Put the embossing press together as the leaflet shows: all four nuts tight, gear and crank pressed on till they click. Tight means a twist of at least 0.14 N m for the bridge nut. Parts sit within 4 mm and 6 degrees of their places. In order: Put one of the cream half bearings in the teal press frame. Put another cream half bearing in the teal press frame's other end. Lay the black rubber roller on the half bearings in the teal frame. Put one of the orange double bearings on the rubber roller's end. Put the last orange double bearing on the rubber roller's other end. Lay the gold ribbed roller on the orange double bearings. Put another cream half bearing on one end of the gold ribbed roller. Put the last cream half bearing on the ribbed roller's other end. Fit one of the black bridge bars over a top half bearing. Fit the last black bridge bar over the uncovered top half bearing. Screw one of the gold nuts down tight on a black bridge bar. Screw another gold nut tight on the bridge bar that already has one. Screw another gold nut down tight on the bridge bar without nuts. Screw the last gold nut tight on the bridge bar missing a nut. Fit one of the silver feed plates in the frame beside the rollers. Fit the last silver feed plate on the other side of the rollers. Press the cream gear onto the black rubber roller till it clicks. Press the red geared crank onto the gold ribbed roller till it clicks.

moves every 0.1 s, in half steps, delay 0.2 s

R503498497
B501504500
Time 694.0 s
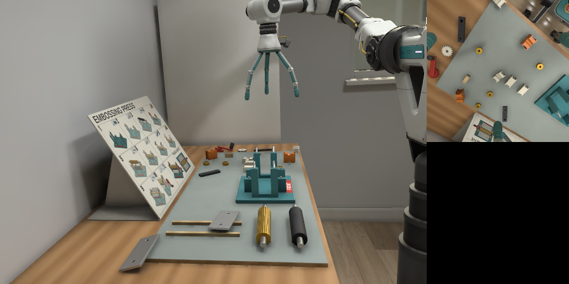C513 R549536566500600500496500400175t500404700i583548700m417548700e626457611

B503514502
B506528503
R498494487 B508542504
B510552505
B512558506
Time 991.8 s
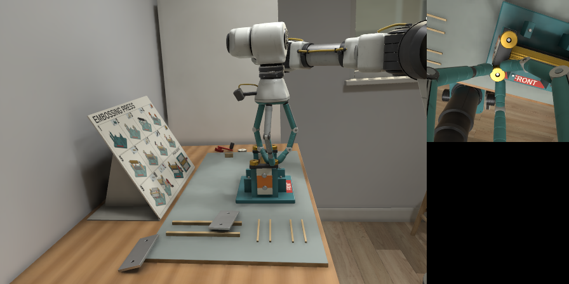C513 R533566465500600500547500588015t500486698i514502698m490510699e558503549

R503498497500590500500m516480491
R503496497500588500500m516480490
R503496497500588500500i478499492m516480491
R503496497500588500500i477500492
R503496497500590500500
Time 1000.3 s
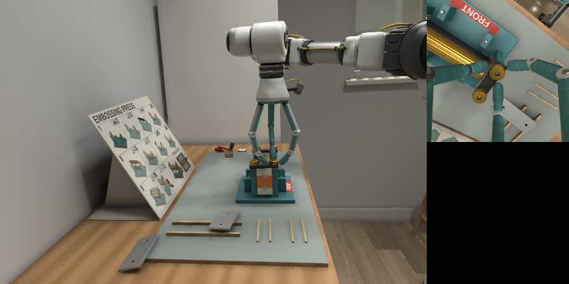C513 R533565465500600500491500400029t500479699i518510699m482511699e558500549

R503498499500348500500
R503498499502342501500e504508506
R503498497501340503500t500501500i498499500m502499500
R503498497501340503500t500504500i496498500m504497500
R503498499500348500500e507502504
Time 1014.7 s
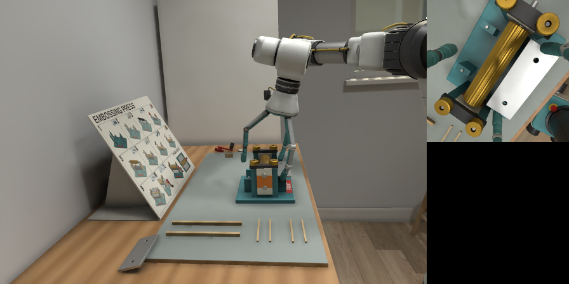C513 R533574483478597513596523488126t500432700i561535699m439534699e571502558

R501504498i467494499
R503506499500500500500m533496499
R503506497i466494499
R501506496i465493499
Rm534496499
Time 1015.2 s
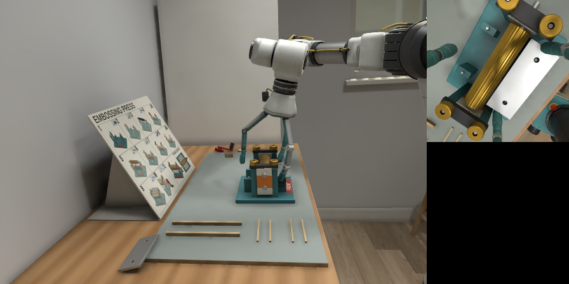C513 R532575483479597513597522487126t500432700i562535699m439534699e571502559

Ri464493499
hold
R503498499i463493499m535495499
Ri463492499
Ri462492499
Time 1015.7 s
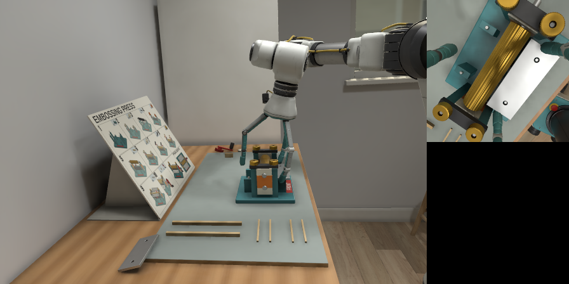C513 R532576483479597513597523487126t500432700i562535699m439534699e571503559

hold
Rt500493500i467495500m530499501
R501498498t500488500i472499502m525502502
Rt500486500i476502504m520505504
Ri479501504m518504504
Ri481501503m517504503
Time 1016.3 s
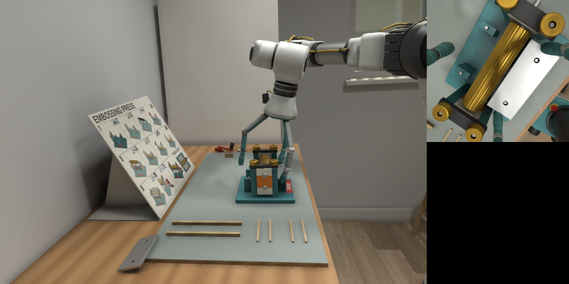C513 R532576483479597513596523487132t500425700i561536700m439537700e571503559

R503498497i484501502m515503502
Ri486502501m513503501
Ri488502501m511503501
R503498499i490502500m508503500
R501498498i492503500m506503500
Ri494503499m504503499
R501498498i497503499m503502499
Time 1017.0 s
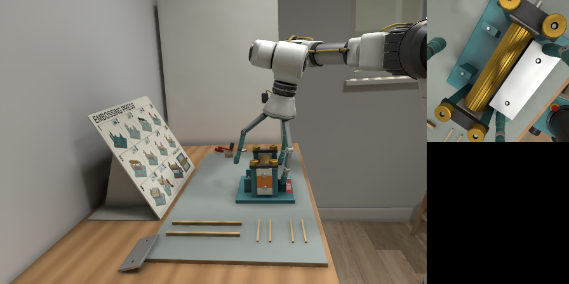C513 R531576483479597513596523487141t500417700i561539703m438541702e571503559

Ri499502499m501502499
R501496498i501502499m500501499
R499496497i503501499m498501499
Ri505501499m497500499
Ri508499499m494499499
Ri508499499m493498500
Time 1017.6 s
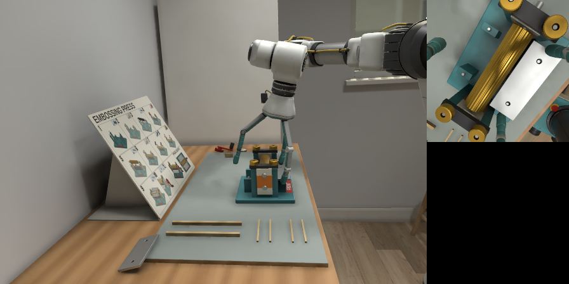C513 R531576483479597513597523487145t500417700i563543700m436543700e571503558

hold
hold
Rm499500500
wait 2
R503492499
R505484497
R508464496
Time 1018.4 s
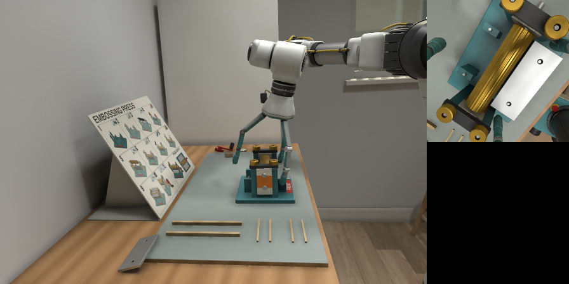C513 R531575483479597513597523487153t500417700i571542699m428542700e570503558

R508446494e509472505
R502424488e499466497
R490412478e485460489
R465416459498500499500
R440434445499500497500
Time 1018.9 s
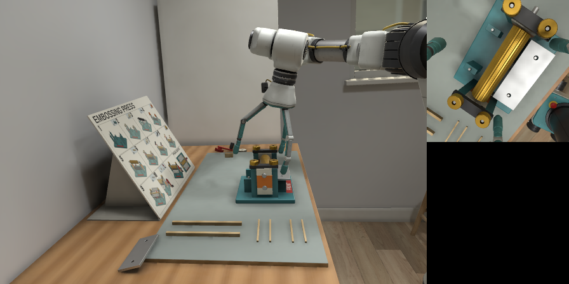C513 R531567482479597513596523487153t500417700i571542699m428542700e570499558

R415468426497500497500
R399498417
R387520408496502499500
R384532405496502499500
R382538403496502499500e420516411
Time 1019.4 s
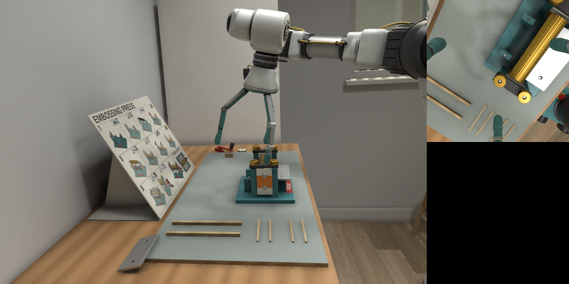C513 R517558470481598511597521486153t500417700i571542699m428542700e557494548

R380542402496500499500e425516406
R380542404496500501500
R380542404496500501500
R382542405496500501500
R382542405496500501500
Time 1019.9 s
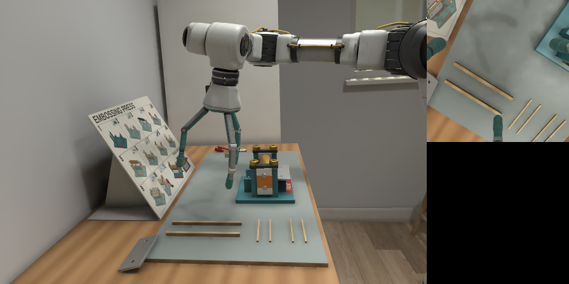C513 R493566451484598509597518485154t500417700i571542699m428542700e540497528

R380542402493500502500
R380542404
R380542404495502503500
R383542407496502501500
R392542412
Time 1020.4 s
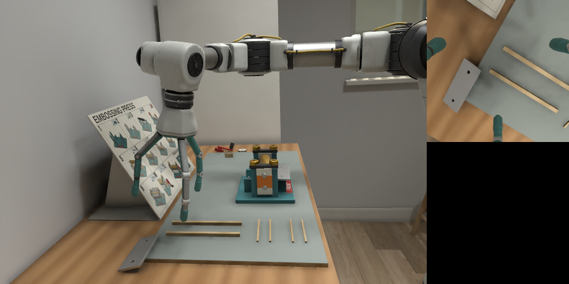C513 R469575432485599506597516484154t500417700i571542699m428542700e529502505

R405540423495500503500
R427532440
R450522459
R473512479
R489504490
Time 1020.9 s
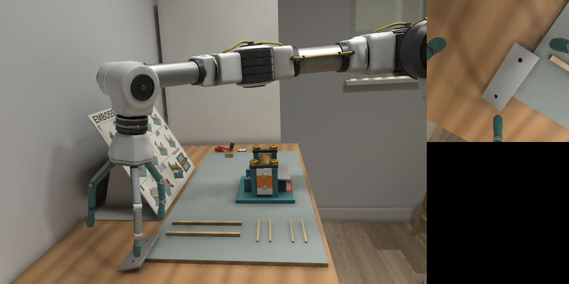C513 R449583416486599504597514483154t500417700i571542699m428542700e525507477

hold
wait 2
R503498499
hold
hold
R501502498
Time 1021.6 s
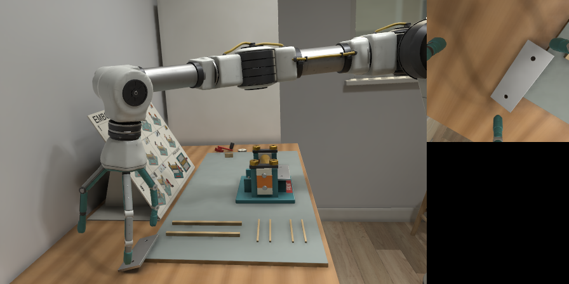C513 R447584414485599503597516483154t500417700i571542699m428542700e525508472

R501506498501500498500
R499514497
R499520496
R501524498501500498500
R501526498
R503522499
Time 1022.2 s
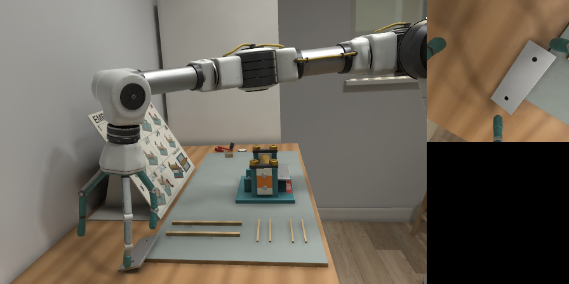C513 R446586414485599503597515483154t500417700i571542699m428542700e525509470

R503516499
hold
hold
hold
Rt500505500i496497500m504498500
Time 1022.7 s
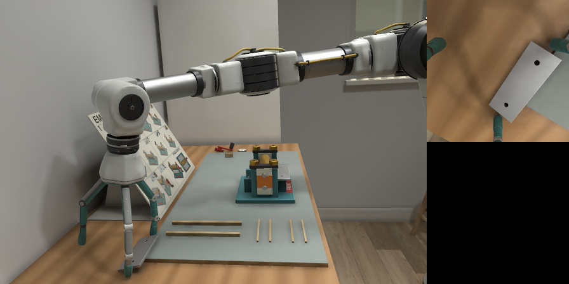C513 R446591414486599503598514483154t500417700i571542699m428542700e525512468

Rt500511500m509495500
Rt500505500i496497500
Rt500505500i495497500m503498500
Rt500501500i499499500
Rt500506501i494497502m505497501
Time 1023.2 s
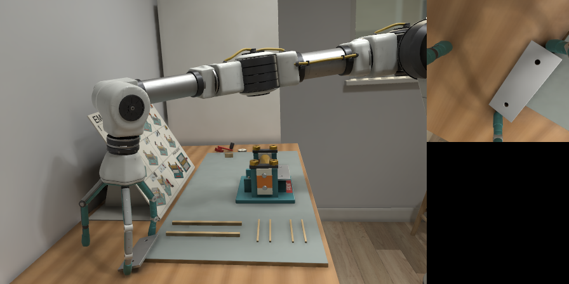C513 R446591414486599503598514483139t500425700i568539699m436537700e525512468

Rt500509501i489494502m512493501
Rt500511501i484491502m516491501
Rt500508500m515493501
Rt500493499i498502499m500504499
Rt500490499i498504499m500506499
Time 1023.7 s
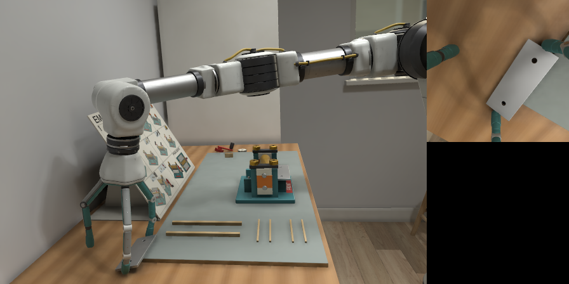C513 R446591414486599503598514483126t500436701i565533700m437532700e525512468

Ri497505499m501506499
Rm502503500
Ri496501500m503501501
Ri496500500m504500501
Ri496499500
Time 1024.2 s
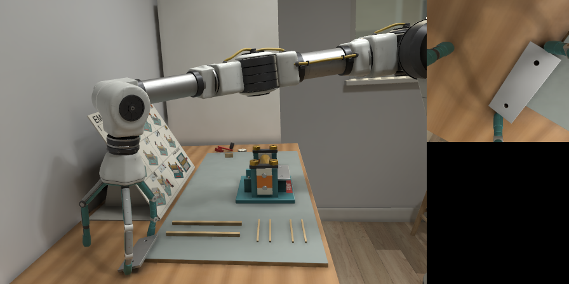C513 R446591414486599503598514483137t500428700i565538699m435539699e525512468

Ri496499501m505498501
Ri495498501
Rm506497501
R504498499
Ri494498501m506498501
Rm507498501
Ri494498501
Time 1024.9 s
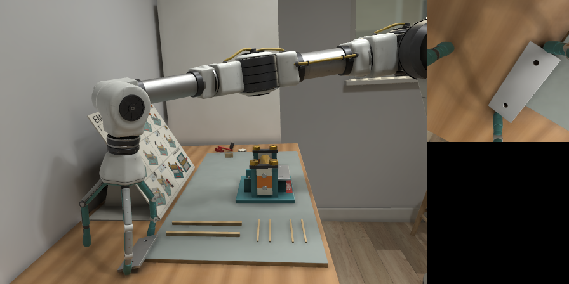C513 R446591414486599503598514483135t500428700i565538699m435537699e525512468

Ri493498501
Rm508498501
Ri493498501m508498500
hold
R503496499i492498501m509498500
R503494499
R503488499m509498501
R504480499500498500500i491498501
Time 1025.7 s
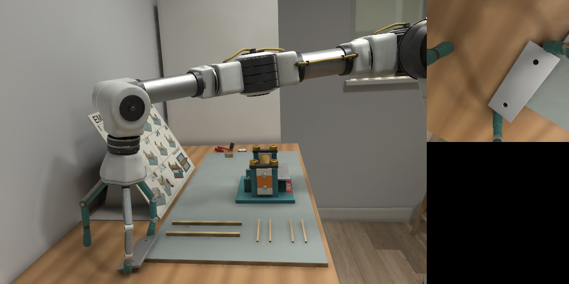C513 R446591414486599503598514483134t500428700i565537699m436537699e525512469

R511470506501490498500
R518464514501480496500i490498501
R534458532502462492500
R550458548504442489500m510498502
R566458562503424484500i489498501
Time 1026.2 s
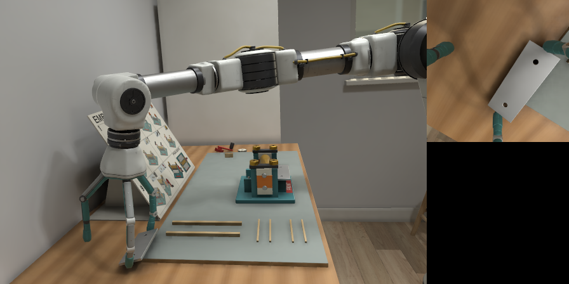C513 R447587415487599503598514487134t500427700i565537699m436536699e525510471

R576462571504410482500
R582466577502402480500
R583468580500398479500i488498501
R585470582497398478500m511498501
R585470582494398479500
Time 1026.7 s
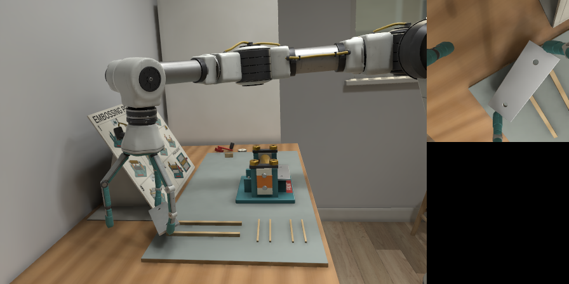C513 R459580427495600501593505537134t500427700i564536699m436536700e526507490

R585472580492398480500
R585472580489396482500i488497501
R583472580487396481500i487497501m512498501
R583472580485398482500
R583474580480398483500i487498501
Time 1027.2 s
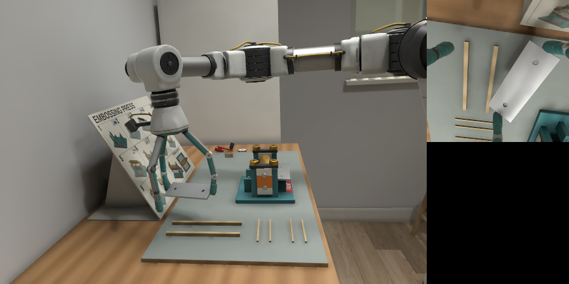C513 R477575443508600498546498589134t500427700i564536699m436537700e531507511

R585474580478400482500
R585474580476400484500m513497501
R583472580473400485500
R583474580471400486500i486498502e549490571
R583476580469400486500e553484570
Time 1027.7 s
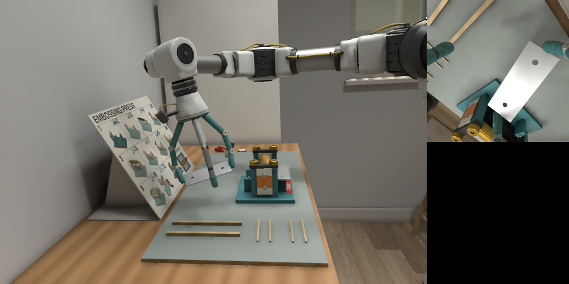C513 R494570459521598495478510597134t500427700i564536699m436537700e539508527

R583480580467402485500i486498501m514497500e557488569
R583486580464404486500e559486565
R577498573464412486500i485497501e555494558
R569508565468422489500m514498501
R556520548473440491500
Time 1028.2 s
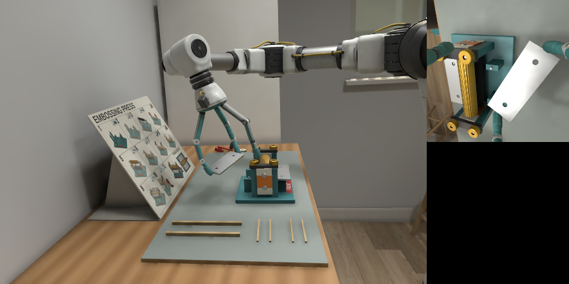C513 R511566476534594493425532558134t500427700i564537700m436536699e550506542

R542528533481458494500
R531530514489476496500i484497501
R526528504496488499500
R524520497m515498502
R525514494i484497501
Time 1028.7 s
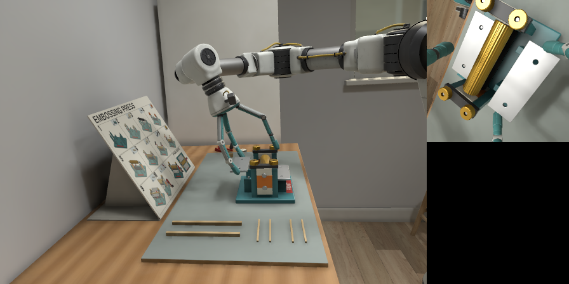C513 R522570485542590492411543518134t500427700i564537699m436536699e559508550

R521506494i484497501
R516502495i484497501
Rm516497501
Ri483497501
Rm517497501
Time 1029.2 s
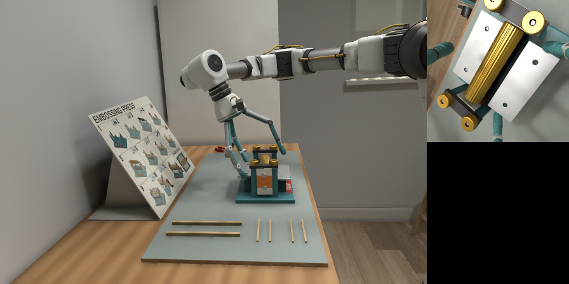C513 R526573485542590493411543516134t500427700i564536699m436537699e560509551

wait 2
R505500497501502503500
R508500496501502504500m518497501
R510502495502502507500m518496501
R510502495501502509500
R508504496502502507500i482497501
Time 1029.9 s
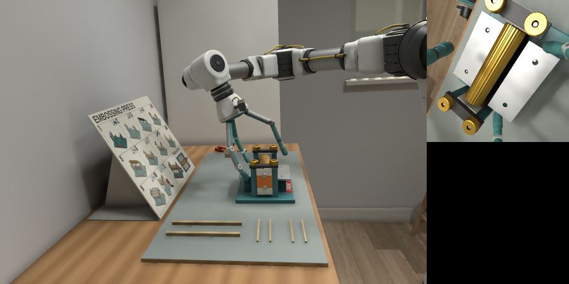C513 R527573485541591493411542517134t500427700i564536699m436537699e561509552

R505504497
R503506499m519496501
R503506499
R503506499
R503504499
